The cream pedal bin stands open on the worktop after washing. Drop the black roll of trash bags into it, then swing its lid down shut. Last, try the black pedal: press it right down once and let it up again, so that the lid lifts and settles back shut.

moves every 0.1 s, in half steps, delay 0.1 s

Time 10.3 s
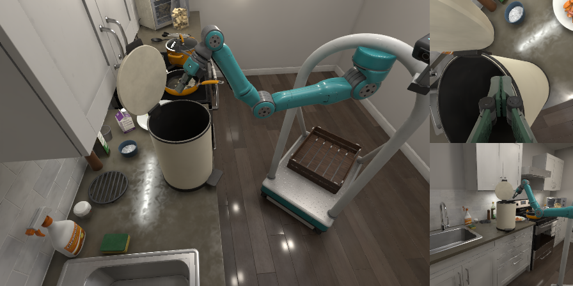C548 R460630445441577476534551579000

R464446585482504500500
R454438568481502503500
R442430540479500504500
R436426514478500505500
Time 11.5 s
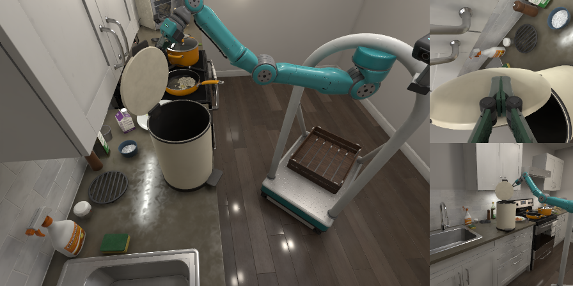C548 R442599448440563451531575558000

R577506461507500492500
R573512463507500492500
R558516469505500493500
R541512479504500496500
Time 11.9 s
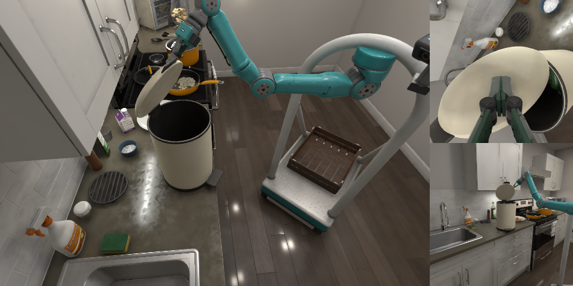C548 R458601440442568455535571561000

R521506489
hold
R504498500
hold
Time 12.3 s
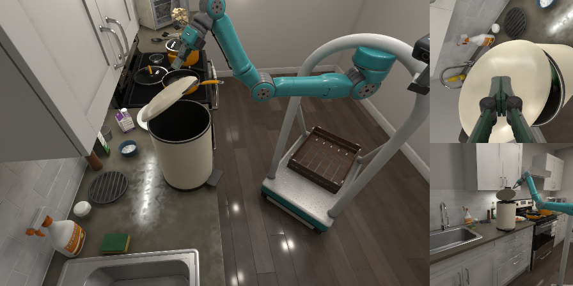C548 R461603438443569456536569562000

R505500502
R516514510496502502500
R530530519493506504500
R544550529489510505500
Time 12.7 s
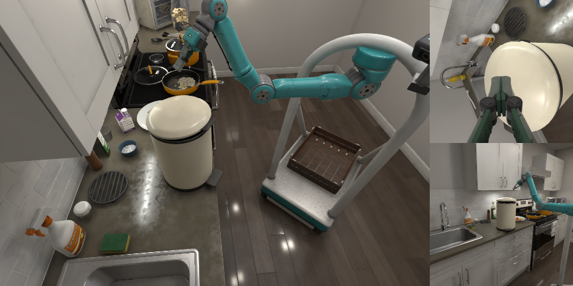C548 R464606439442568456536571561000

R554564536487512506500
R559572533485514505500
R563576527487514505500
R564580515487514502500
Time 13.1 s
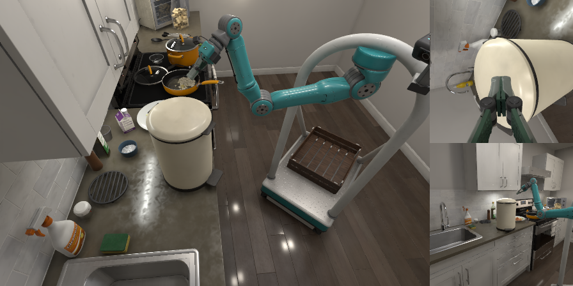C548 R475620446434560456538578549000

R560584503489514501500
R557584489492514497500
R555584477493512495500
R552582465495512494500
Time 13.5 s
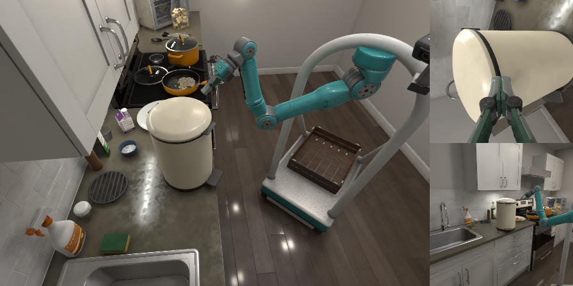C548 R487639446429557459543581539000

R547580456496512493500
R543578447496512491500
R538578443496512488500
R537576439500512487500
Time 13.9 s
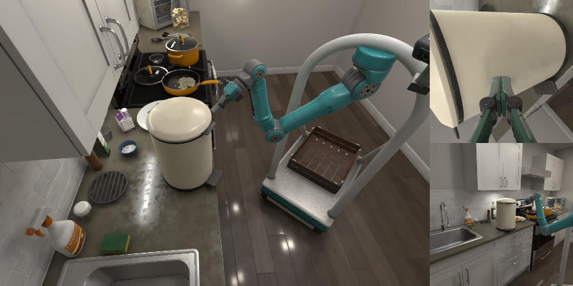C548 R497658436429560463551580531000

R534572438500512487500
R529572434499512485500
R526570431499514485500
R523570430502512486500
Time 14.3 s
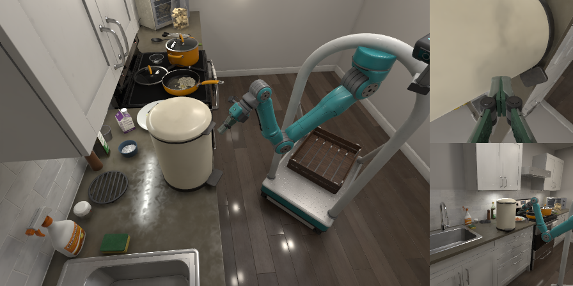C548 R504675421432567470562574525000

R519568428500512487500
R512568427500512487500
R503570429500512487500
R485568434498512487500
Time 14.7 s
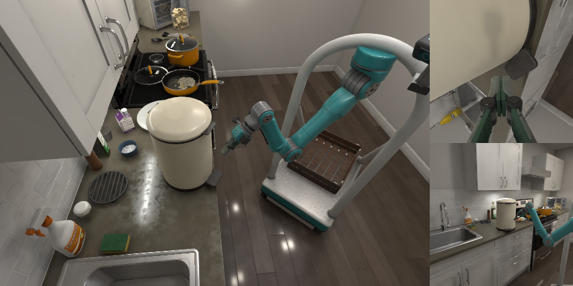C548 R507691405437574477572567519000

R470564441497512490500
R466558459498512492500
R467550474500510496500
R477540489499506498500
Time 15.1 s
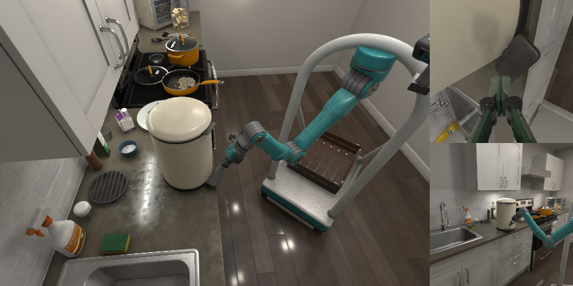C548 R500705393441579482578561512000

R489530496
R496514500
hold
hold
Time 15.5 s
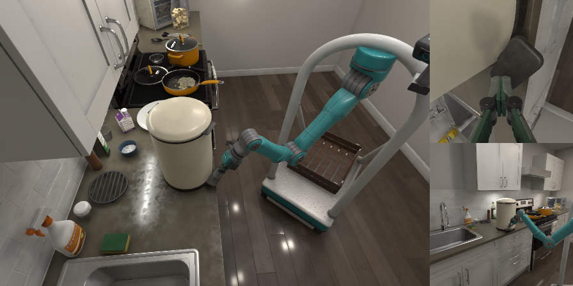C548 R498711392441579483579561510000

hold
hold
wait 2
R502496504
hold
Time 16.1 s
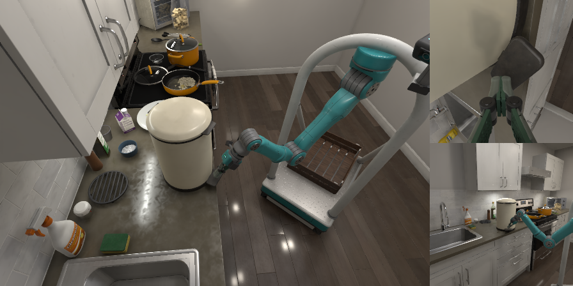C548 R498711392441579482579561510000

R501498502
hold
hold
R503508501
R502520499
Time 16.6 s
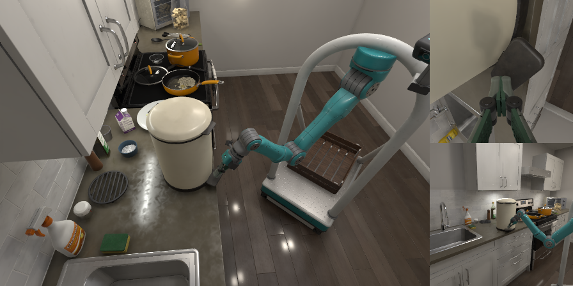C548 R498711392441579482579561510000

R502524499
R503522501
R503522501
R503528501
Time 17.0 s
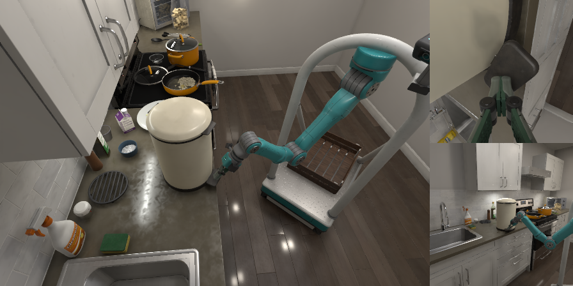C548 R498716392441579482578561510000

R503536501
R503542501
R503542501
R503540501
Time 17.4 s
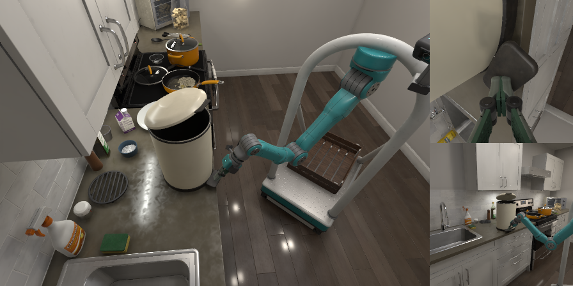C548 R498719392440578482577562510000

R503532501
R503524501
hold
hold
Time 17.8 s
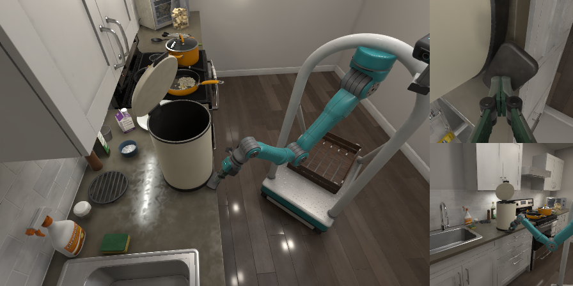C548 R498723392440578483578562510000

R503492501
R503472501
R503454501
R503446501
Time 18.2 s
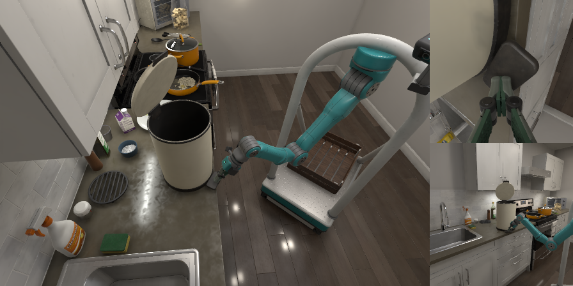C548 R498720392441579483578561510000

R508446503
R520450504499498498540
R545460504499496498540
R569468508499496498540
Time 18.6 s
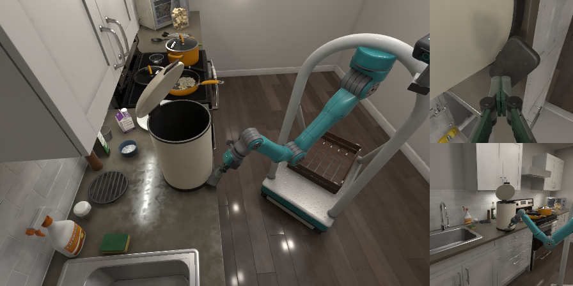C548 R499711392441579482579561510000

R585468513498496501540
R591466517497496504540
R585468518497496508540
R575472516496496511540
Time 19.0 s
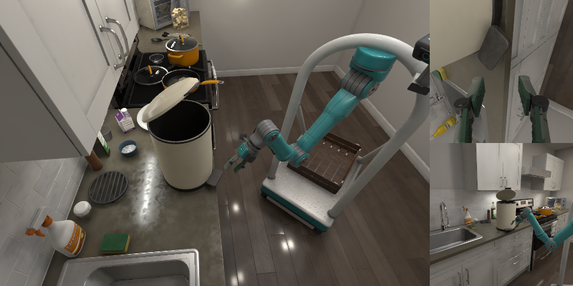C548 R517702395441578479578562512055

R557478511496498511526
R538486508497500508500
R520492504
hold
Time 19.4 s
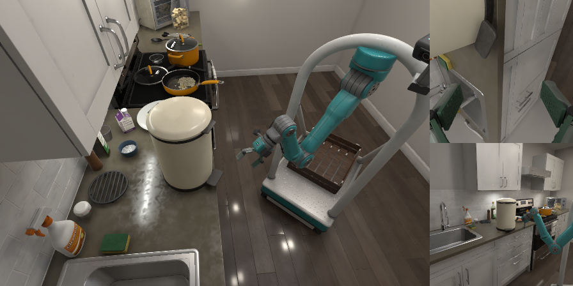C548 R530698397436573476572568512096

hold
hold
hold
hold
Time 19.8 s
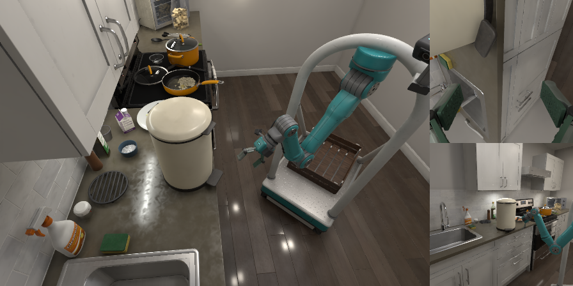C548 R530698397436573476572568512096

hold
hold
hold
hold
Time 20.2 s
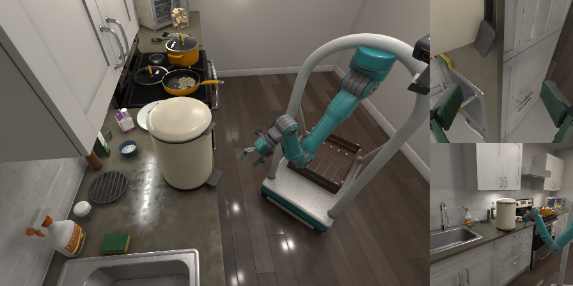C548 R530698397436573476572568512096

done
